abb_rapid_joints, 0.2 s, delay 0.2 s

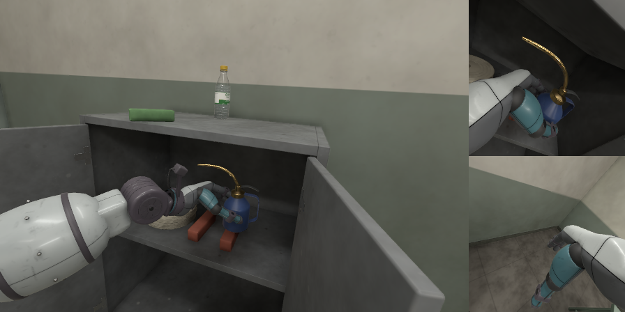R joints 138 26 -73 96 70 -98 66, 772 20 1208, 0 0 -100, 100 0 0, 119, tips 21 -14 152, 30 130 154, 6 130 155. L joints 12 14 35 114 20 -33 77, 570 613 683, 88 -20 -44, -22 -98 0, 71, tips 21 -13 153, 29 -104 154, 5 -105 154. Torso joints 337. Camera 409 96 986, 26 93 -26, 96 -25 7
T_ROB_R: MoveAbsJ [137.9,25.7,-73.2,95.9,70.3,-98.2,65.7], vmax, fine, tool0;
T_ROB_R: g_MoveTo 119.0;
T_ROB_R: Set_thumb [21.3,-13.5,151.9];
T_ROB_R: Set_index [30.0,129.5,153.6];
T_ROB_R: Set_middle [5.7,130.2,154.5];
T_ROB_L: MoveAbsJ [12.3,13.8,35.3,113.6,20.4,-32.8,77.0], vmax, fine, tool0;
T_ROB_L: g_MoveTo 71.3;
T_ROB_L: Set_thumb [21.1,-13.0,153.3];
T_ROB_L: Set_index [29.4,-104.2,154.4];
T_ROB_L: Set_middle [5.4,-105.3,154.2];
Set_torso [337.0];

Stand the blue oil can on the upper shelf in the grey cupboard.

T_ROB_R: MoveAbsJ [137.9,25.7,-73.1,95.9,70.4,-98.2,65.7], vmax, fine, tool0;
T_ROB_L: MoveAbsJ [29.8,6.5,38.4,99.5,3.3,-31.2,77.8], vmax, fine, tool0;
T_ROB_L: g_MoveTo 56.4;
T_ROB_L: Set_thumb [23.7,-47.7,147.3];
T_ROB_L: Set_index [29.1,-82.7,151.8];
T_ROB_L: Set_middle [5.9,-92.7,152.4];
